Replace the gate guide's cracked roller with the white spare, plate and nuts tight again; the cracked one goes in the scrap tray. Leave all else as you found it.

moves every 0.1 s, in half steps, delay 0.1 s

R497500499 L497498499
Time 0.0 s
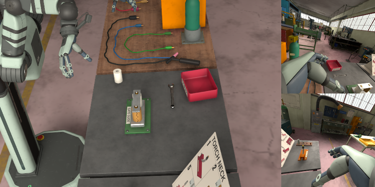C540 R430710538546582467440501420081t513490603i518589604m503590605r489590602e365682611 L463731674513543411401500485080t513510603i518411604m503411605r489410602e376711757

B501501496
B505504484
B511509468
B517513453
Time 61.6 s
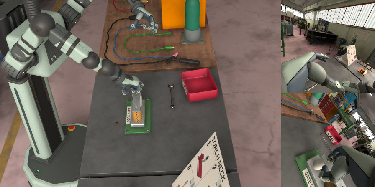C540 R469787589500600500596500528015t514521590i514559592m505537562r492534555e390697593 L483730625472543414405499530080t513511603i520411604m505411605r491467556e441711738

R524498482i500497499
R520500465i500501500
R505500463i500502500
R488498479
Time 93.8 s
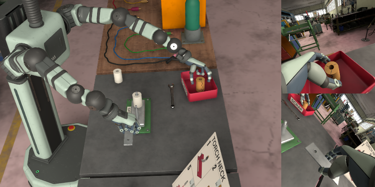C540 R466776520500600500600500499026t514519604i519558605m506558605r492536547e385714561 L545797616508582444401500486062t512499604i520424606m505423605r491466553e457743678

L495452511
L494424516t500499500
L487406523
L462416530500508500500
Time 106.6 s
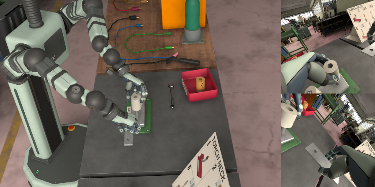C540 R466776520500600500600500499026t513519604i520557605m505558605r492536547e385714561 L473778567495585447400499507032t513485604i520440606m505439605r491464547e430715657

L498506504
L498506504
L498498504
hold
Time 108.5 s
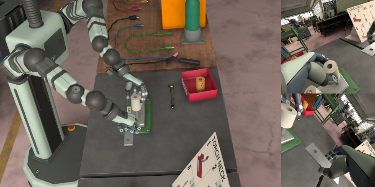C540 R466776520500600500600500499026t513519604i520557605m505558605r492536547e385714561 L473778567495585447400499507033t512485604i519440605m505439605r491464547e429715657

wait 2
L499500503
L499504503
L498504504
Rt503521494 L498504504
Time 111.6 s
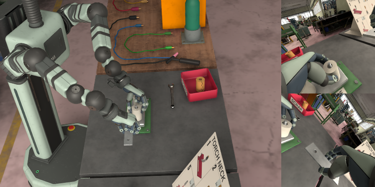C540 R466776520500600500600500499026t513519604i520557605m505558605r492536547e385714561 L473792567495585447400499507033t512485604i519440605m505439605r491464547e434723655

L499506503
L498508504e510518501
L498508504e513520501
L501508504
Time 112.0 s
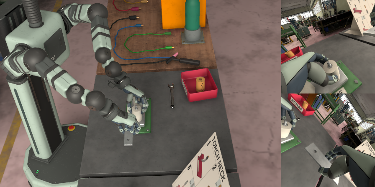C540 R466777520500600500600500499026t513519604i520557605m505558605r492536547e385714561 L473793567495585447400499507033t512485604i519440605m505439605r491464547e435725655

L499498503
L498496504
hold
hold
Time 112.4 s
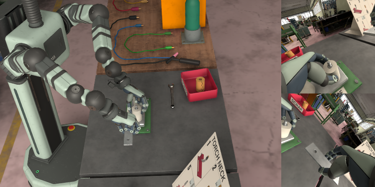C540 R466777520500600500600500499026t513519604i520557605m505558605r492536547e385714561 L473793567495585447400499507033t512485604i519440605m505439605r491464547e435725655

hold
hold
L499498503t501492499i500504500m500505499
Lt501500500i500501500m500501500
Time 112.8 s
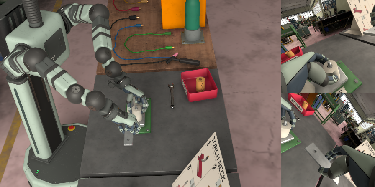C540 R466776520500600500600500499026t513519604i520557605m505558605r492536547e385714561 L473793567495585447400499507033t512485604i519440605m505439605r491464547e435725655

Lt500501500i500499500m500499500
hold
Lt499500500i500499500m500499500
Lt500501500i500499500m500498500
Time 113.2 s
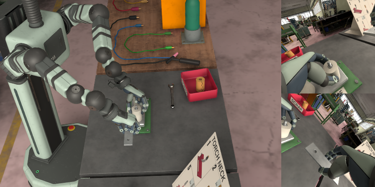C540 R466776520500600500600500499026t513519604i520557605m505558605r492536547e385714561 L473793567495585447400499507036t512487604i519438605m505438606r491464547e435725655

Lt500504500i500494500m500494500
Lt500508500i500491500m500490500r500501504
Lt500510500i500488500m500489500
Li500491500m500491500r500501504
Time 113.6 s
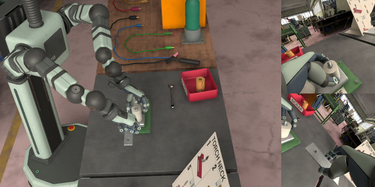C540 R466776520500600500600500499026t513519604i520557605m505558605r492536547e385714561 L473793567495585447400499507051t512494604i520430606m505429606r491465550e435725655

Lt501503500r500501504
Lr500501504
L499496506
L498490508r500500502
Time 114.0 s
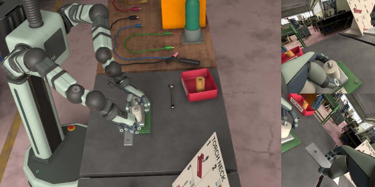C540 R466776520500600500600500499026t513519604i520557605m505558605r492536547e385714561 L473793567495585447400499507060t513497604i520425606m505424606r491466554e436725656

L499480513
L500470519
L503452529
L504436546
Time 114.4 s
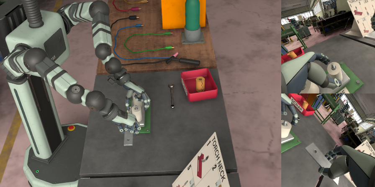C540 R466777520500600500600500499026t513519604i520557605m505558605r492536547e385714561 L473787570495585447400499507060t513497604i520425606m505424606r491466555e436720659

L507432565
L511448586497500499500
R499498517 L515462598494500499500
R503498537 L517472602493500500500
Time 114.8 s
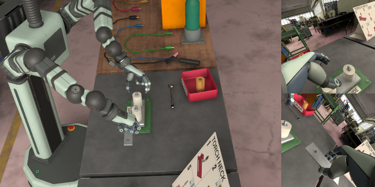C540 R466777521500600500600500499026t513519604i520557605m505558605r492536547e385714562 L475776586496584445400499507060t513497604i520425606m505424606r491466555e440708676

R506498563 L518476603494500502500
R508496588 L515478603494500502500
R508498603 L516478604496500501500
R509498609 L516476604494500499500
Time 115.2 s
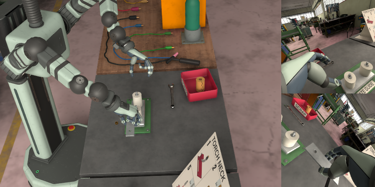C540 R468777537501600500600499499026t513519604i520557605m505558605r492536547e386705571 L479771608495581441400499507060t513497604i520425606m505424606r491466555e444704699

R510498606 L517476602494500499500
R510498606 L517478602496500501500
R510500606499500503500 L517478602496500501500
R510500606 L515478603496500501500
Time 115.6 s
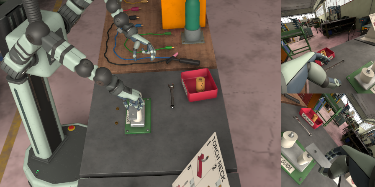C540 R471777559500600500600500499026t513519604i520557605m505558605r492536547e387698585 L483766630496578438400500507060t513497604i520425606m505424606r491466555e442705723

R508506595 L513480592496500501500
R506518578 L510484570496500501500
R503524548 L506490542
R500522519 L501496516
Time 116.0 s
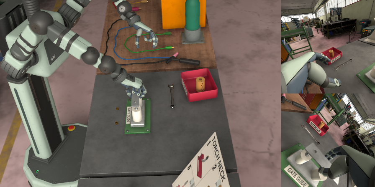C540 R473780576500600500600500498026t513519604i520557605m505558605r492536547e390696594 L486763645496576436400500507060t513497604i520425606m505424606r491466555e439710740

R498512501
hold
hold
R496496501
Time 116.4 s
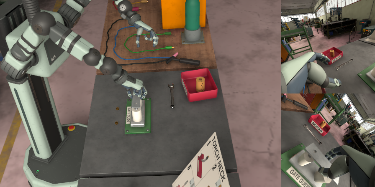C540 R473782576500600500600500499026t513519604i520557605m505558605r492536547e390697594 L486763645496577436400500507060t513497604i520425606m505424606r491466555e438710741

hold
hold
hold
R497498495 L498498497
R497498495 L497498495
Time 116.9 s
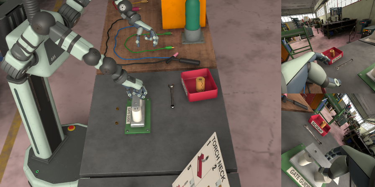C540 R473782576500600500600500499026t513519604i520557605m505558605r492536547e390697594 L486763645496577436400500507060t513497604i520425606m505424606r491466555e438710740

R498498497
hold
R497498499
L498498501
hold
R498500501
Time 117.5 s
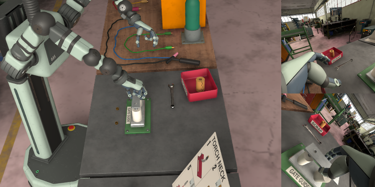C540 R473782576500600500600500499026t513519604i520557605m505558605r492536547e390697594 L486763645496577436400500507060t513497604i520425606m505424606r491466555e439710740

R498502501t502521494m500490496
R498506501
R497508499
R497508499
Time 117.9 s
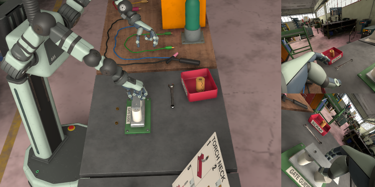C540 R473784576500600500600500499026t513519604i520557605m506557605r492536547e391698594 L486763645496577436400500507060t513497604i520425606m505424606r491466555e439710740

R497508499
R497498499
Rt502515496i498489497m499493498
Rt501507499i499492499m499496500
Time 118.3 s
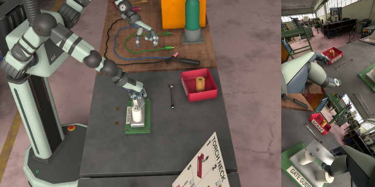C540 R474784576500600500600500499000t515535600i519547602m505549602r492536547e391698594 L486763645496577436400500507060t513497604i520425606m505424606r491466555e439710740

R496496501i499494499m499495499
Rt500506498i500495499m500493498
Rt500509497i500495499m500492497r500501500
Rt501510496
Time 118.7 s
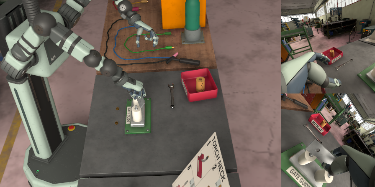C540 R473784576500600500600500499000t514534602i519544602m505546603r492536547e391698594 L486763645496577436400500507060t513497604i520425606m505424606r491466555e439710740

R497494499i499495499m499492497
R497492499t501512496
R499490498m500492496
R500492500m500491495
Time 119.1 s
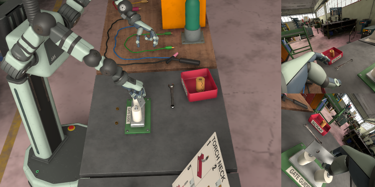C540 R473783576500600500600500499000t513533602i518543603m504546603r492536547e391697594 L486763645496577436400500507060t513497604i520425606m505424606r491466555e439710740

Ri499495499m500490495
hold
R497496499
Rt502514495m499490494
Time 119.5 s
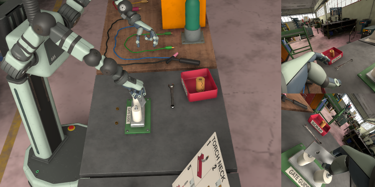C540 R474783576500600500600500499000t512533603i518542604m506546604r492536547e391697594 L486763645496577436400500507060t513497604i520425606m505424606r491466555e439710740

hold
hold
Rt503513495i500496498m499489493
hold
R497500499
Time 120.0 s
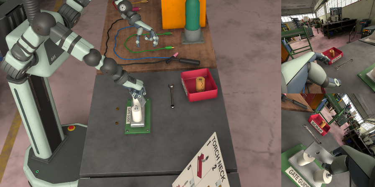C540 R474783576500600500600500499000t512533603i519542603m508545603r492536547e391697594 L486763645496577436400500507060t513497604i520425606m505424606r491466555e439710740

R497504499
R497508499
R497510499i499497499m497489493
R496508501
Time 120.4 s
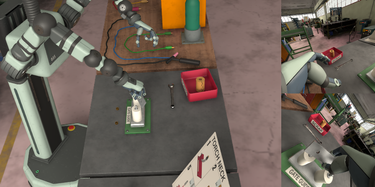C540 R474785576500600500600500499000t512533603i519542603m506545603r492536547e392698594 L486763645496577436400500507060t513497604i520425606m505424606r491466555e439710740

R496508501
R497508499
R497508499
R497508499
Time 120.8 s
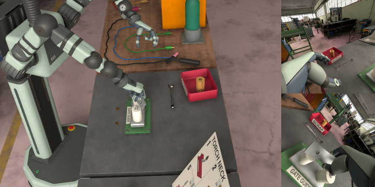C540 R474787576500600500600500499000t511533603i518543604m502544603r492536546e392699593 L486763645496577436400500507060t513497604i520425606m505424606r491466555e439710740

R497508499
R497506499
hold
hold
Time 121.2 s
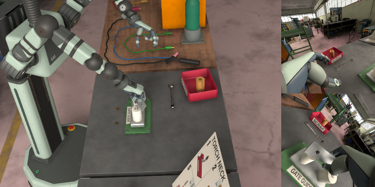C540 R474788576500600500600500499000t511533603i518543604m502544603r492536546e393700593 L486763645496577436400500507060t513497604i520425606m505424606r491466555e439710740

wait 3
R498496501
hold
hold
Rm502489493
hold
hold
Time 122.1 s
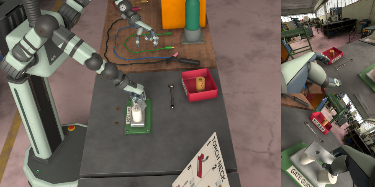C540 R474788576500600500600500499000t512534603i518543604m506543603r492536546e393699593 L486763645496577436400500507060t513497604i520425606m505424606r491466555e439710740

R496492501
R496486501
R497478499
R497470499
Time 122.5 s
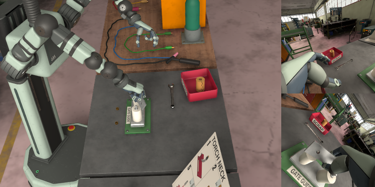C540 R474786576500600500600500499000t512534603i518542603m507543602r492536547e392698594 L486763645496577436400500507060t513497604i520425606m505424606r491466555e439710740

R497456495
R497446488
R495458463
R492476441t504513495i500497499
